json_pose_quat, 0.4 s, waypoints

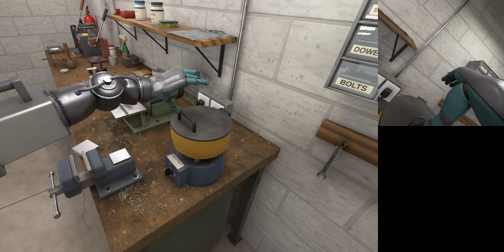R 674 -471 305, 46 -54 -71, 46 -54 71, 93, tips 15 -10 122, 21 103 119, 4 105 123, -13 105 119, -28 102 98. Camera 176 -551 546, 81 12 -57, 17 -99 2
{"arm": {"position": [0.674, -0.471, 0.305], "rotation": [0.359, 0.867, 0.319, 0.130], "gripper": 0.093, "thumb": [0.015, -0.010, 0.122], "index": [0.021, 0.103, 0.119], "middle": [0.004, 0.105, 0.123], "ring": [-0.013, 0.105, 0.119], "little": [-0.028, 0.102, 0.098]}}

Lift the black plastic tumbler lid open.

{"arm": {"position": [0.670, -0.473, 0.298], "rotation": [0.359, 0.867, 0.319, 0.131]}}
